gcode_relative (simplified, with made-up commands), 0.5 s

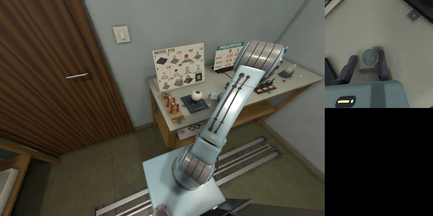R 413 -438 19, 66 -38 -65, -51 -86 0, 52. Base. Camera 11 158 602, 59 -22 -78, -35 -94 0

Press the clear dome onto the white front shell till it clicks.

G91 G1 X1.3 Y1.7 Z-1.3 A0.0 B0.0 C0.0 S26.0
